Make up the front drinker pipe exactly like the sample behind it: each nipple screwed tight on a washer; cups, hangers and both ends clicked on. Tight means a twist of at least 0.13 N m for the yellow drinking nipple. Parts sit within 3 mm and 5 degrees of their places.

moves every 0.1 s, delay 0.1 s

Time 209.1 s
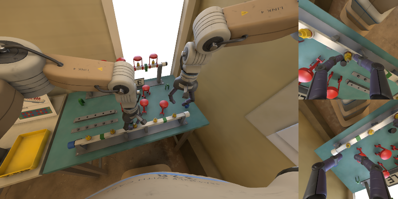C549 R534593327499600499405500531030t500477646i500523646e580504304 L479619312500600500434500425026t500521646i500479646e433527295

L499499499500501500500
L499499499500504500500t500496500
L500499499500511500500t500496500i500505500
L499499498500529500500t500496500i500505500
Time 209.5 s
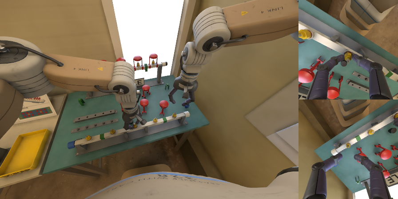C549 R534593327499600499405500531030t500477646i500523646e580504304 L479619312500600500431500428017t500517646i500483647e433527295

L499498498500548500500t500501500i500501500
L499498499500558500500t500493497i500512495
L499499499500561500500t500485493i500523488
L499499499500561500500t500479490i500531483e507488497
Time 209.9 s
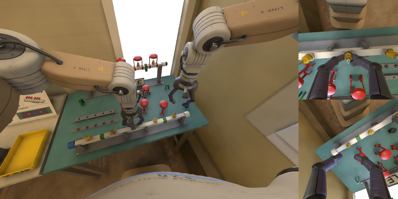C549 R534593327499600499405500531030t500477646i500523646e580504304 L479619312500600500400500499013t500516645i500486646e434523294

L499498498500560500500i500529484
L499498498500561500500
L499498499500561500500
L499498499500560500500e504494498
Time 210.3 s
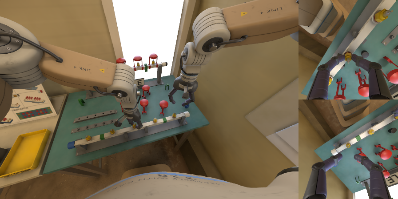C549 R534593327499600499405500531030t500477646i500523646e580504304 L479620312500600500427500568012t500515645i500486646e436519293

L499498499500560500500e501498499
L499498499500561500500e499500500
L499498499500561500500e500501500
L499498499500561500500e501500500
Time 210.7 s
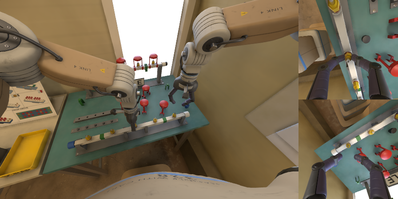C549 R534593327499600499405500531030t500477646i500523646e580504304 L479619312500600500516500599012t500515645i500486646e438517292

L499498498500560500500e499502501
L499498498500560500500e499502501
L499498499500560499500
L499498499500562499500e500500500
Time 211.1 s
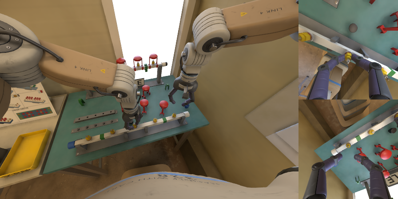C549 R534593327499600499405500531030t500477646i500523646e580504304 L479620312500600500586500552012t500515645i500486646e438517292

L499498499500560500500e499503501
L500498499501559500500e500501500
L500498498501561500500e500501500
L499498498500561500500e500500500
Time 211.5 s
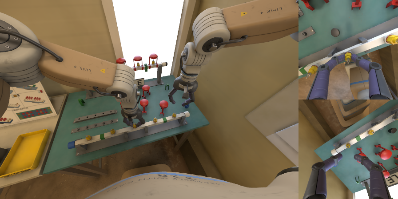C549 R534593327499600499405500531030t500477646i500523646e580504304 L479620312500600500598500480012t500515645i500486646e438517292

L499498499500561500500e501500500
L499498499500560500500
L499498499500557500500
L499498499500537500500
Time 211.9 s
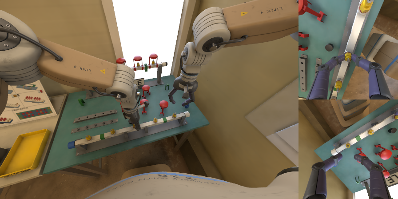C549 R534593327499600499405500531030t500477646i500523646e580504304 L479620312500600500539500408012t500515645i500486646e439515291

L499498498500514500500
hold
hold
hold
Lt500485494i500523490
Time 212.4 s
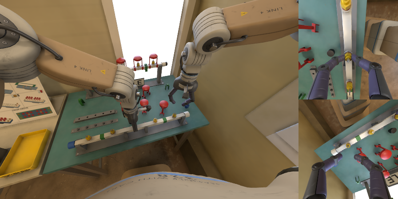C549 R534593327499600499405500531030t500477646i500523646e580504304 L479620312500600500527500404012t500515645i500486646e439515291

L499498499500499500500t500495498i500508497
L499498499500497500500t500501500i500499500
L499498499500491500500t500503500i500497500
L499498499500472500500t500504500i500497500
L500499499500452499500
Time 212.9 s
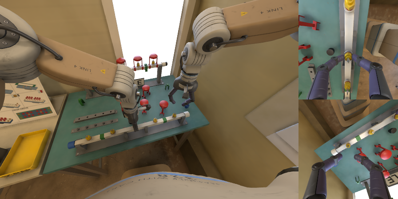C549 R534593327499600499405500531030t500477646i500523646e580504304 L479619312500600500544500410018t500518645i500483646e439516291

L499499498500442500500t500501500i500497500
L499499498500440500500t500501500i500497500
L499499498500439500500
L499499499500440500500t500501500
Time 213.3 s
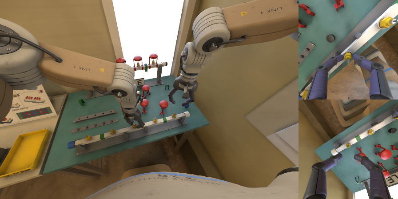C549 R534593327499600499405500531030t500477646i500523646e580504304 L479619312500600500597500474023t500520645i500480646e435521293

L499499499500440500500i500499500
L499499499500440501500
L499499498500438501500t500501500
L500499498500440500500e499506501
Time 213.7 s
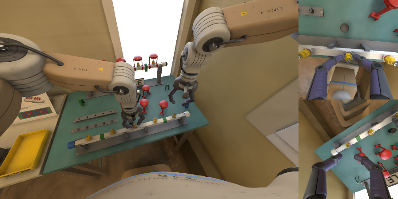C549 R534593327499600499405500531030t500477646i500523646e580504304 L479619312500600499588500547024t500521645i500479646e433526294

L499499498501439500500
L499498499500438500500e500499500
L499499499500439500500
L500499499500440500500e501500500
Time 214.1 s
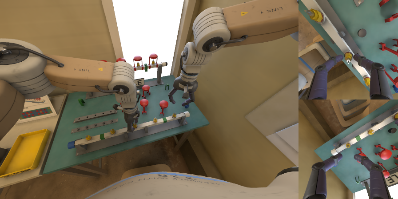C549 R534593327499600499405500531030t500477646i500523646e580504304 L478619312500600500519500598025t500521645i500479646e433528295

L500499498500440500500e504496499
L499498498500439500500
L499498498500440500500e500500500
L499499499500439500500e501500500
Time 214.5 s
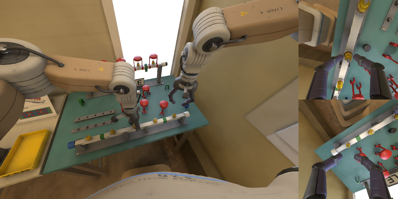C549 R534593327499600499405500531030t500477646i500523646e580504304 L479620312500600500429500571025t500521645i500479646e433528295

L499499499500440500500e501501500
L499499498500439500500e501501500
L499499498500439500500e501501500
L499498499500439500500e500499500
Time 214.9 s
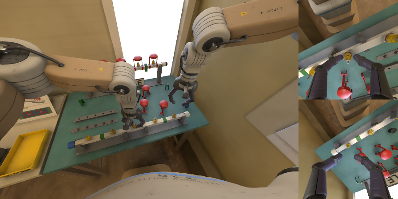C549 R534593327499600499405500531030t500477646i500523646e580504304 L479619312500600500400500493025t500521645i500479646e433527295

L499499499500438499500e500502500
L499499499500442500500e500500500
L499499498500463500500
hold
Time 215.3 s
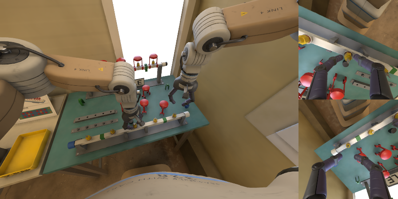C549 R534593327499600499405500531030t500477646i500523646e580504304 L479619312500600500432500427025t500521645i500479646e433527295

hold
L499499499500500500500
hold
hold
Lt500496500i500504500
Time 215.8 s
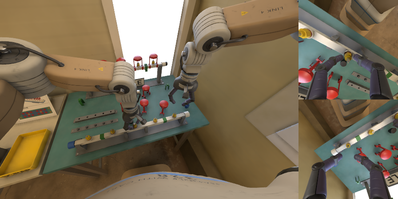C549 R534593327499600499405500531030t500477646i500523646e580504304 L479619312500600500434500425025t500521645i500479646e433527295

L500498498500501500500
L500498498500504500500i500504500
L499499499501511499500t500497500i500505500
L499499499501530499500t500497500
L499499499500549500500t500501500i500505500e504489498
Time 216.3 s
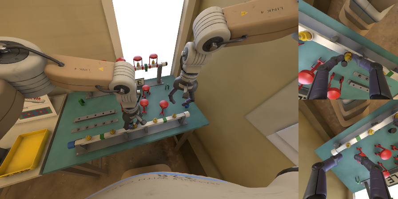C549 R534593327499600499405500531030t500477646i500523646e580504304 L479619312500600500425500434016t500517646i500484647e433526294

L499499499500559500500t500494498i500511496
L499499499500563500500t500486494i500522490
L498499498500562500500t500479490i500529483e508486496
L499498498500562500500i500528484
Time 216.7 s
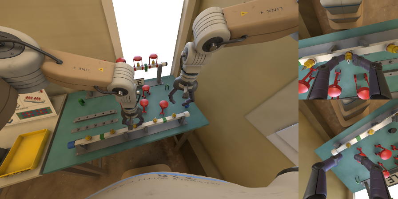C549 R534593327499600499405500531030t500477646i500523646e580504304 L479620312500600500401500512013t500516645i500486646e435521293

L499498499500562500500t500480491i500529485
L499498499500562500500e504495498
L499498499501563500500e501500500
L499498499501562500500i500529484e499502501
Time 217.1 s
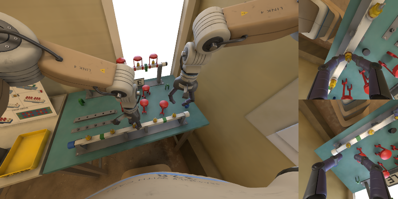C549 R534593327499600499405500531030t500477646i500523646e580504304 L479620312500600499438500578012t500515645i500486646e438517292

L499498499500563500500
L499498499500562500500e501500500
L499498499500562500500e498503501
L499498499500563500500e498504501
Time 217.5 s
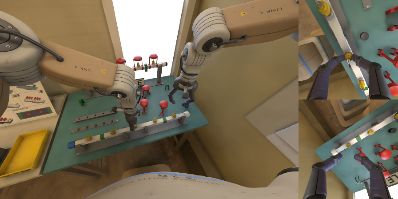C549 R534593327499600499405500531030t500477646i500523646e580504304 L479620312500600500521500598012t500515645i500486646e438517292

L499498498500562500500e500501500
L499498498500563499500e500500500
L500498499500563499500e500499500
L499498499501561500500e501500500
